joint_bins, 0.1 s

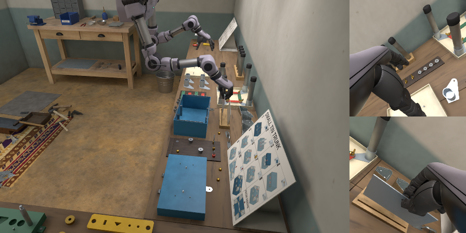R joints 12 4 87 2 -61 1, 559 -299 958, 2 -1 -100, 100 -2 2, 0, tips 15 41 124, 21 52 125, 5 52 125, -12 41 58, -27 38 54. L joints -6 7 126 5 -82 4, 424 293 1048, 0 0 -100, -100 0 0, 96, tips 15 12 123, 26 -105 124, 5 -106 125, -16 -106 122, -40 -102 103. Torso joints 636. Base. Camera 427 -1549 1623, -11 83 -55, 99 13 0

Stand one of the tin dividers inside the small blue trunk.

124 134 142 144 118 114 0 128 128 128 128 128 128 128 128 128 128 128 128 128 128 128 128 128 128 128 128 128 255 128 128 128 128 128 128 128 128 128 128 128 128 128 128 128 128 128 128 128
